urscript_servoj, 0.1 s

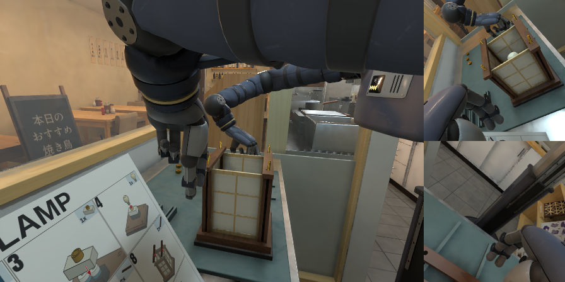R joints 75 44 -95 95 110 -93 -119, 404 -203 122, 0 1 -100, -98 19 0, 34, tips 15 22 124, 24 71 125, 6 71 125, -10 40 66, -21 39 59. L joints 72 55 -69 90 111 -76 -60, 521 230 244, 0 0 -100, 0 100 0, 20, tips 15 -29 124, 24 -65 125, 6 -64 125, -10 -40 66, -21 -39 60. Torso joints 765. Base. Camera 482 520 380, 4 -97 -24, -100 -5 2
servoj([1.3032, 0.7625, -1.6520, 1.6545, 1.9264, -1.6228, -2.0836]) # right
rq_move(165) # right
set_thumb([0.015, 0.022, 0.124]) # right
set_index([0.024, 0.071, 0.125]) # right
set_middle([0.006, 0.071, 0.125]) # right
set_ring([-0.010, 0.040, 0.066]) # right
set_little([-0.021, 0.039, 0.059]) # right
servoj([1.2598, 0.9624, -1.2068, 1.5769, 1.9451, -1.3290, -1.0391]) # left
rq_move(201) # left
set_thumb([0.015, -0.029, 0.124]) # left
set_index([0.024, -0.065, 0.125]) # left
set_middle([0.006, -0.064, 0.125]) # left
set_ring([-0.010, -0.040, 0.066]) # left
set_little([-0.021, -0.039, 0.060]) # left
set_torso([0.765])
set_base([0.000, 0.000, 0.0000])

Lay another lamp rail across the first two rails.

servoj([1.2436, 0.7933, -1.6749, 1.6397, 1.8718, -1.5851, -2.1373]) # right
set_thumb([0.015, 0.023, 0.124]) # right
set_index([0.024, 0.070, 0.125]) # right
servoj([1.2602, 0.9627, -1.2067, 1.5767, 1.9454, -1.3298, -1.0394]) # left
set_thumb([0.015, -0.029, 0.125]) # left
set_index([0.023, -0.064, 0.126]) # left
set_ring([-0.010, -0.040, 0.065]) # left
set_little([-0.021, -0.039, 0.059]) # left
set_base([0.000, 0.000, -0.0003])
